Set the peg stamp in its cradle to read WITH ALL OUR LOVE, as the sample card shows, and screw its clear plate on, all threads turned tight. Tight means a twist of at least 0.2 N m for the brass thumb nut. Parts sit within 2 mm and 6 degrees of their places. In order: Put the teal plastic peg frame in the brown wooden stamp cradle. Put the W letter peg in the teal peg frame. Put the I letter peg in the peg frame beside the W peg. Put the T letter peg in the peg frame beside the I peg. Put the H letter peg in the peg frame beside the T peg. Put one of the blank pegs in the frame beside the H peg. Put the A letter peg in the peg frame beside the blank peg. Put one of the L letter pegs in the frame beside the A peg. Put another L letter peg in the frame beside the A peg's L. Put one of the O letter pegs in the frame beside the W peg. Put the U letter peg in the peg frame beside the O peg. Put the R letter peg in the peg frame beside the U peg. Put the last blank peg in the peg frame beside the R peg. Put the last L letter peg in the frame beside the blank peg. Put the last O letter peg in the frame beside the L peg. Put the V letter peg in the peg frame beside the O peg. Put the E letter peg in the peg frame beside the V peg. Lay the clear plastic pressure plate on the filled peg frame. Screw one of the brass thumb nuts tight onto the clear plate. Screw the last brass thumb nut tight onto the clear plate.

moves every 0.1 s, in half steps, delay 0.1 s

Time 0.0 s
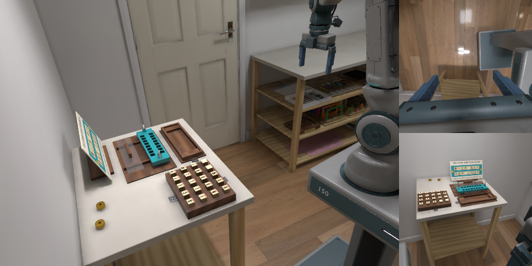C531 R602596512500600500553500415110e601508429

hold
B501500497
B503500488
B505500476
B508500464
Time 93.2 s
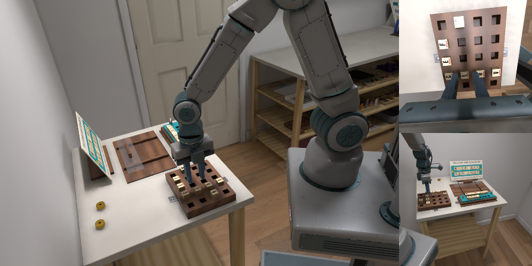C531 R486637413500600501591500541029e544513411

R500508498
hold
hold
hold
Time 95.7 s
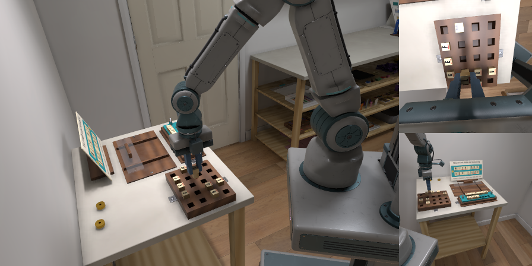C531 R485630417499600500591501541018e550511413

R480500602
R480500602
R482500602e475514529
R480500602e473516529
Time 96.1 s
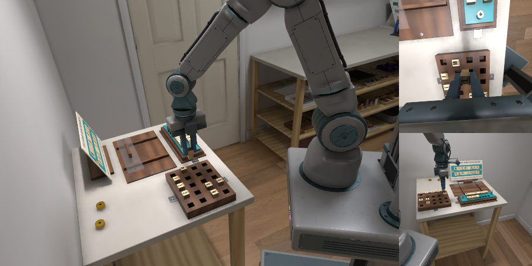C531 R481629439500600500591500541018e546513421

R480502602
R482502604
R480500604
R480500602502500502500
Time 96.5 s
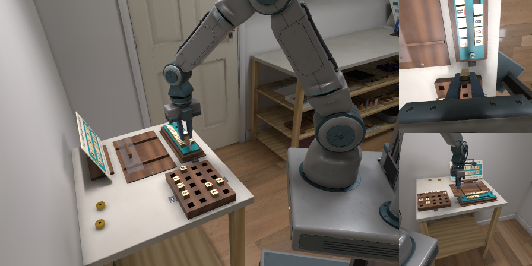C531 R478629461500600500591500541018e539517429

R480500602
R482502602
R482510596
R484518586
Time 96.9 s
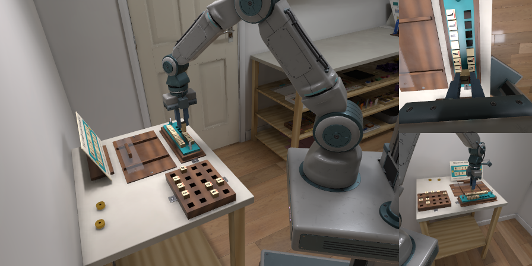C531 R474629481499600500591500541018e534523439

R489528554
R494534522e480520514
R498522504e488510502
Re496502498
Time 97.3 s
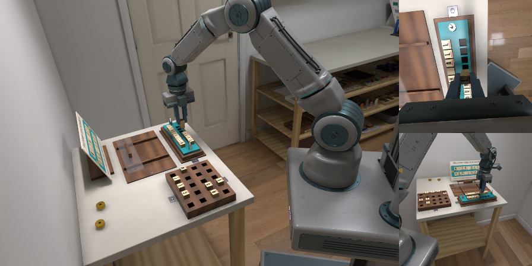C531 R472634496500600500591500541018e529530447

R502500500
hold
R500502500
R500516500
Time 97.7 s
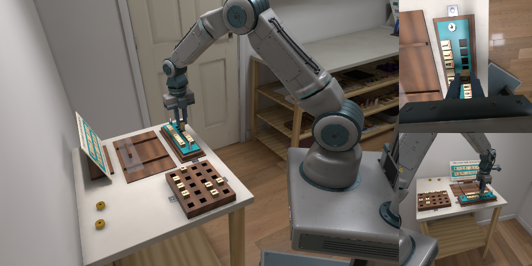C531 R472636496499600501591500541018e528530447

R502532498
R500534498
R500528500
R500526500
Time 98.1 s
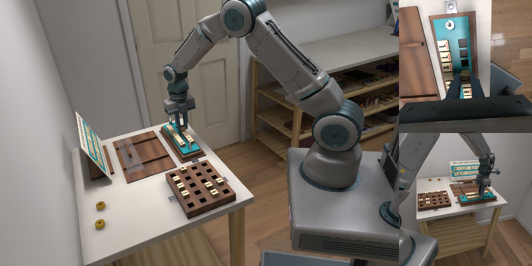C531 R472641496499600501591500541018e526532448

R500526500500500500510
R500516500500500500508
hold
hold
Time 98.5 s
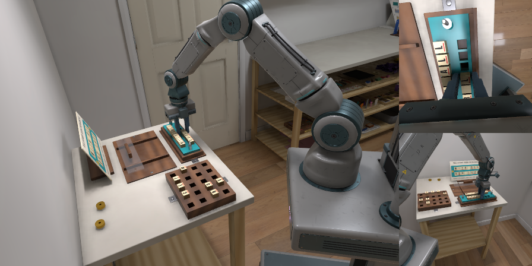C531 R472646496499600501591500541026e525535450

R500496498
R500476500
R502454496
R507450472
R517460444
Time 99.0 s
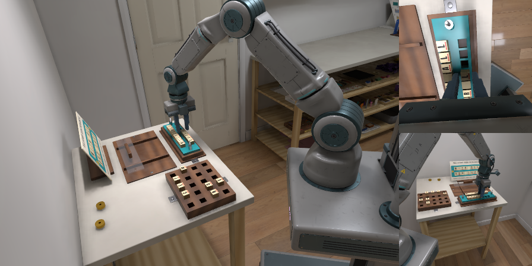C531 R472641496499600501591500541026e527532448

R524476421
R528490407e527462445
R528500403e525466445
R530500401e527470449
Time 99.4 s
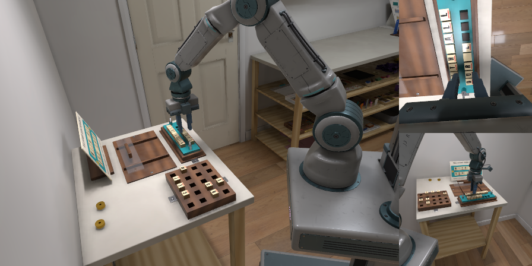C531 R476635480499600501591501541026e533523438

R532500403
R530500403
R528500403
R530500403
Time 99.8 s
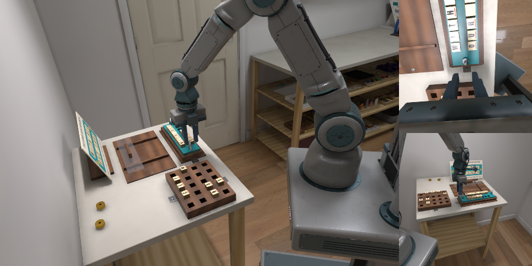C531 R482636459499600501591501541026e539517428

R530498403
R530498403
R530500403
R528502403498500498503
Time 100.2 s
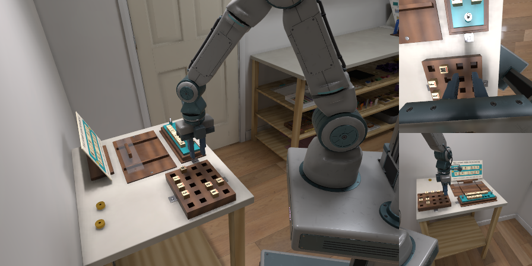C531 R488636438499600501591501541026e547513420

R528506407
R524512415
R517524444500500500500
R509530474
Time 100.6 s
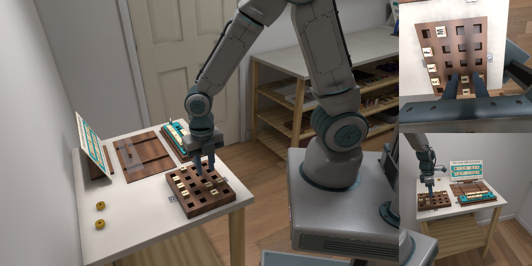C531 R494637420500600500591500541029e551511413

R504520492
R500506498
hold
hold
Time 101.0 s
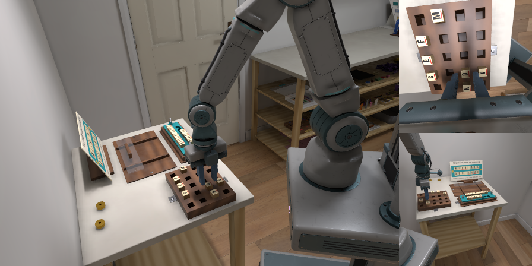C531 R495641414499600500591500541029e548512412

R500516502
R502530500
R500530500
R500520500
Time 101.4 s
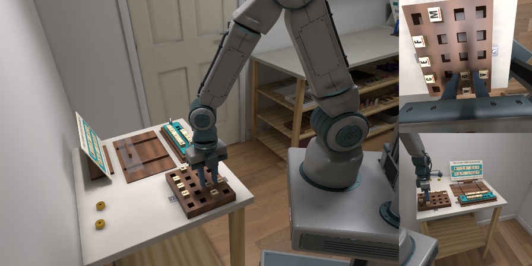C531 R495643414499600500591500541029e545513412

hold
R500502500
R500500500500500500471
hold
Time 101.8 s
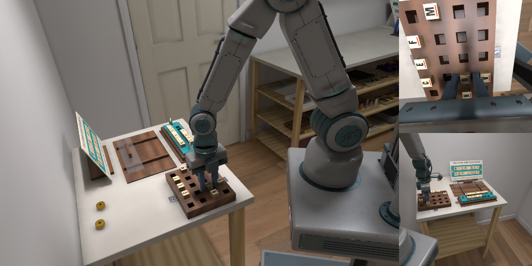C531 R495647414500600500591500541029e543514412

hold
hold
R500498500
R500484500
R500466500
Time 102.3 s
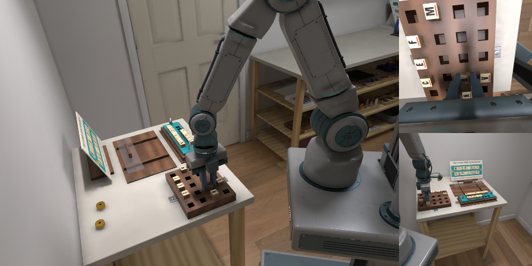C531 R495647414500600500591500541018e543514412

R500446502
R498432506
R491434532
R479448564
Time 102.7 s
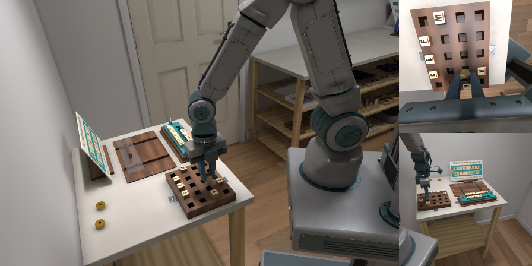C531 R495636414499600500591500541018e552510413

R472472589e494502516
R468492599
R468500601
R468500605
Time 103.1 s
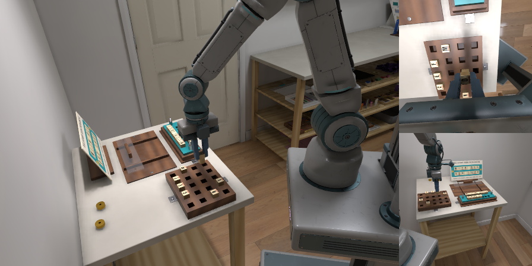C531 R490629432500600500591500541018e552510417

R468500605
R466500603
R466502603
R468502603
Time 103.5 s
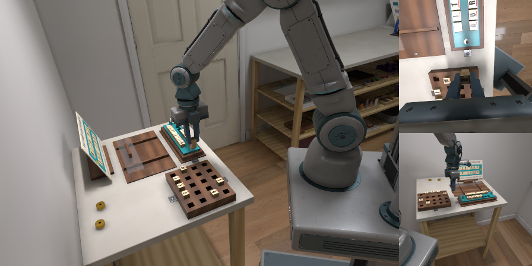C531 R483629454500600500591500541018e544514425

R468500603500500502500
R468500603
R468500603e461536545
R468502603
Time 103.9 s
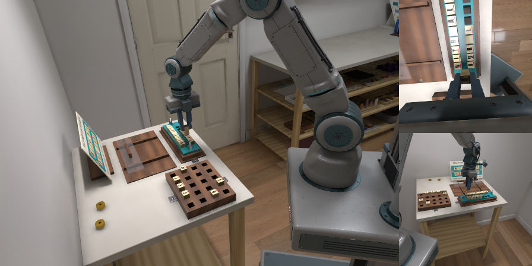C531 R477629477500600500591500541018e536521435

R470508599
R474518589
R481528556502500502500
R490534524
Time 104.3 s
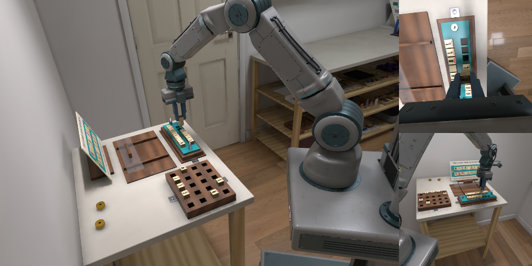C531 R471630496500600500591500541018e528530446

R498522506
R500508500
hold
hold
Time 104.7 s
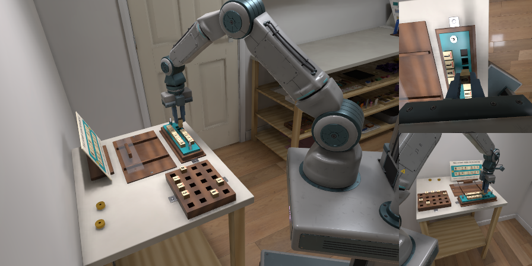C531 R469636501499600501591501541018e526533449

hold
hold
R502518498
R502534498
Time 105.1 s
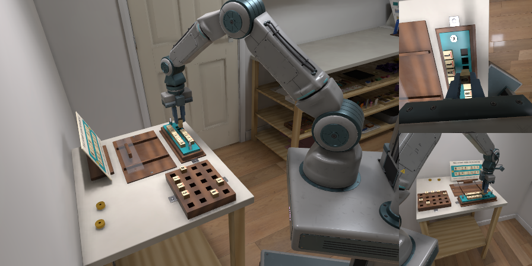C531 R469636501499600501591501541018e526533449

R500536500
R500530500
R500526500
R500526498500500500510
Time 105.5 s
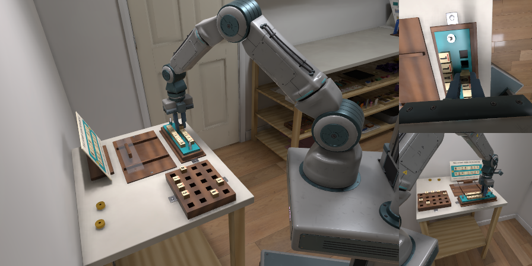C531 R469643501499600501591501541018e524536451

R500518500500500500508
hold
hold
R500494500
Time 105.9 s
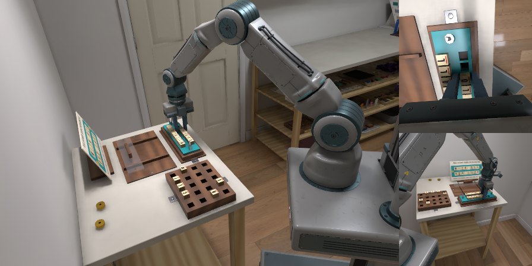C531 R469646501499600500591501541026e523538452

R500472500
R502452494e512478480
R513450470
R525462439
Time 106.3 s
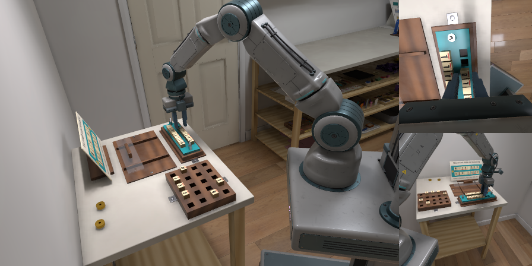C531 R470640500499600501591501541026e524535450

R536478419
R542492407
R542498403
R542500403
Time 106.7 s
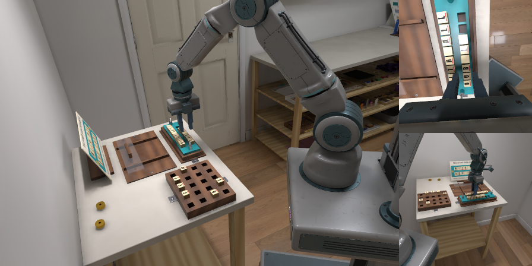C531 R477636482499600501591501541026e532525439

R542500403
R542500403
R542498403498500498500
R542498403
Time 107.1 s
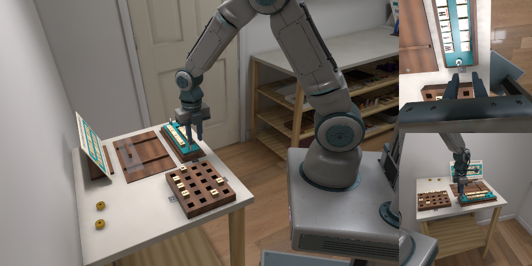C531 R486636461499600501591501541026e540517429

R542500403
R542500403
R542500403
R542500403500500498503
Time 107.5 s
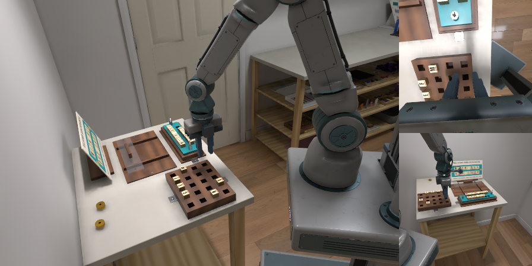C531 R495636439499600500591501541026e549512421

R540504407
R536512415
R525524443
R513530472e480506484
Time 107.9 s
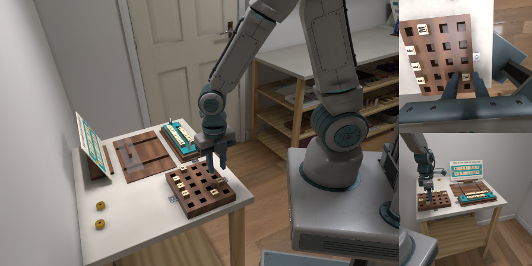C531 R503638420499600501591500541029e556509415

R504520490
R500508498
R500500502
hold
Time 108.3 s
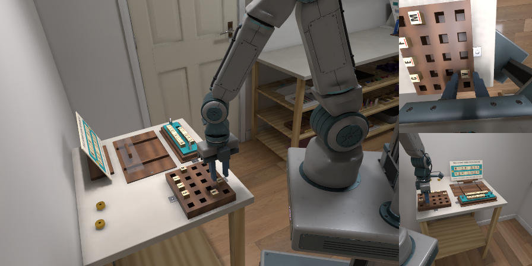C531 R504641418500600500591500541029e553510412

hold
hold
R500514500
R500528500
R500530502
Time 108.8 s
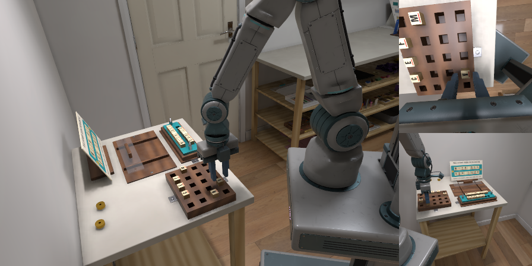C531 R504641418500600500591500541029e552510413

R500520502
R500510500
hold
hold
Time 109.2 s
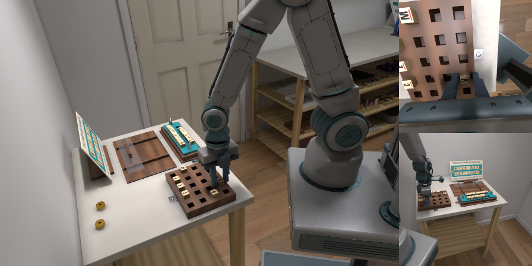C531 R504647418500600500591500541029e547512413

R500500500500500500471
hold
hold
hold
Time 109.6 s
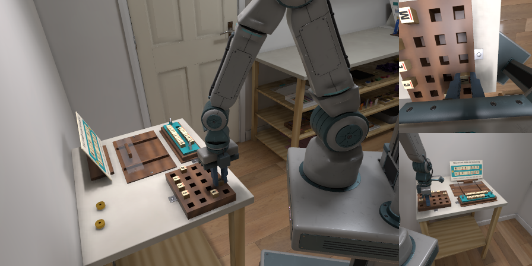C531 R504647418500600500591500541018e547512413

R500496500
R500484500
R500468500
R500444500
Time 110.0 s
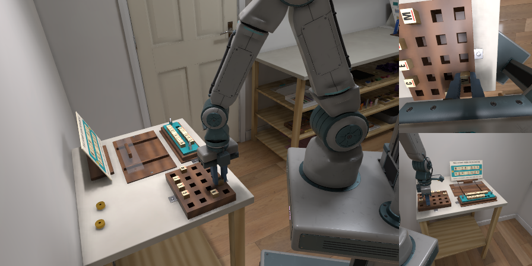C531 R504645418500600500591500541018e549512413

R498428508
R487434536
R469452569
R458476591
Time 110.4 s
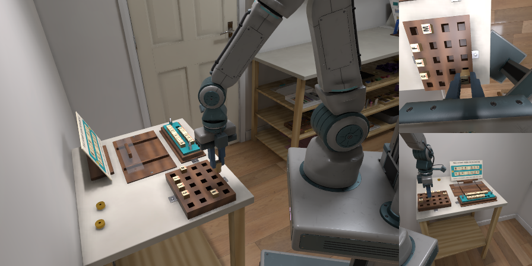C531 R503632421499600500591500541018e560508414

R456494601
R456500603
R456502603
R456500603
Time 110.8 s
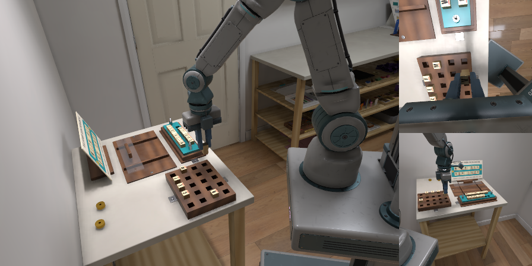C531 R493629445500600500591500541018e553510419

R454500601
R454500601500500502500e449528535
R456502603
R456502603
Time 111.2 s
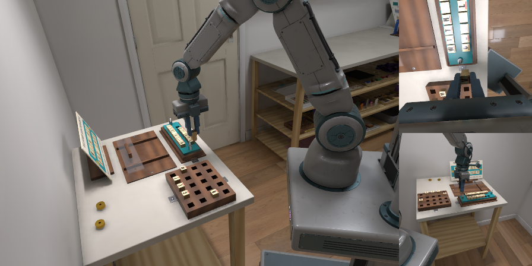C531 R483629467500600500591500541018e542516427

R456500603
R456500603
R456502601
R456508599502500502500
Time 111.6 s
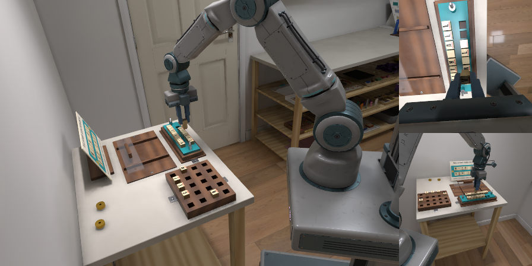C531 R474629490500600500591500541018e532524439

R462516589
R475528559
R489536526
R498524506
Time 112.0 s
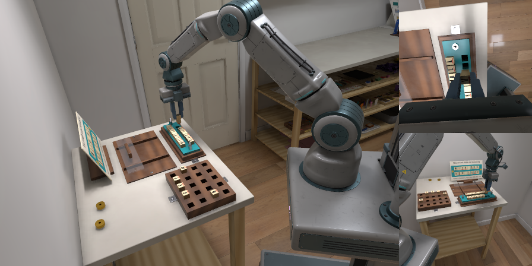C531 R467634506500600500591500541018e524535450

R500508500
hold
hold
R500516498e490508496
R500534498
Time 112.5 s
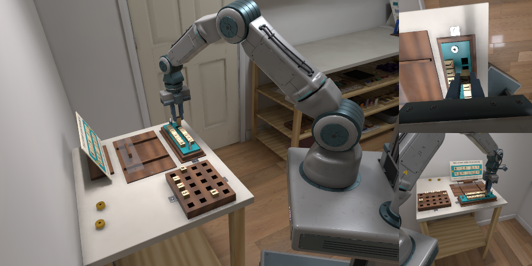C531 R467636506499600501591500541018e523537451

R500536500
R500530502
R502528500
R500526498500500498510
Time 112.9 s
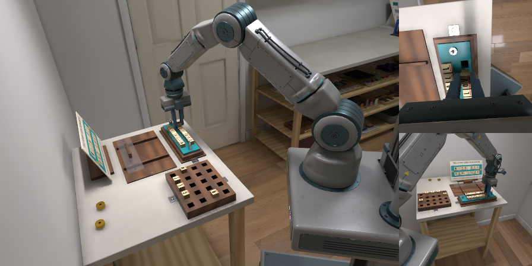C531 R467643506499600500591500541018e521540452

R500516500500500500508
R500506500500500500500
hold
R500494500
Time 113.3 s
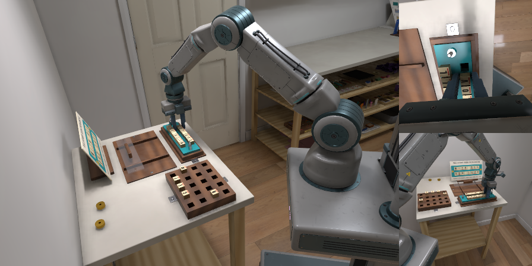C531 R467647506500600500591500541026e520541453

R500472500
R502450494
R503450466
R507462434
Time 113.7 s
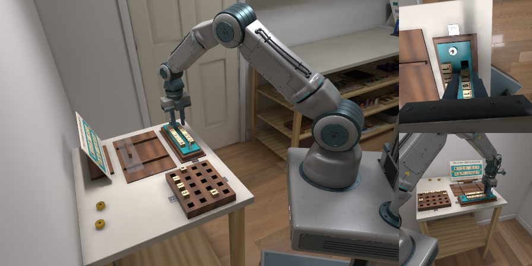C531 R467641506500600500591500541026e522539451

R506478410
R508492398e515460440
R510500394e515466438
R510500394
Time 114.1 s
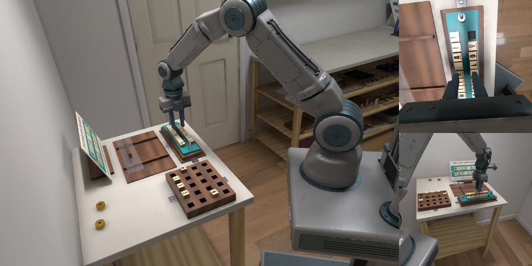C531 R468636488500600500591500541026e526529441

R510498394
R510498394
R510500394
R510500394
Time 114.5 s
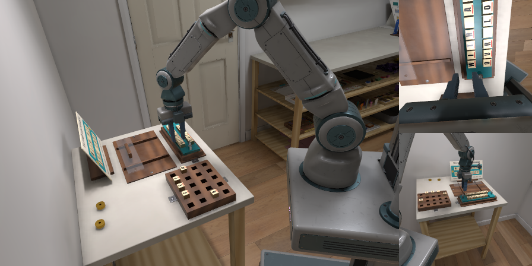C531 R470636468499600501591500541026e530523429

R510500394
R508500394e515486450
R510500394
R510500396
